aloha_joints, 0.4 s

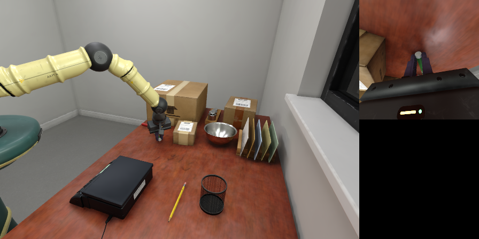R joints -8 69 -4 72 36 37 69, 679 127 17, 9 31 -95, -100 3 -8, 14. Torso joints 670. Camera 394 -692 527, 40 81 -42, 90 -43 2
[-0.131, 1.198, -0.065, 1.261, 0.624, 0.653, 1.208, 0.13, 0.670]

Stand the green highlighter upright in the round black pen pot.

[-0.181, 1.117, -0.133, 1.294, 0.585, 0.695, 1.272, 0.00, 0.670]
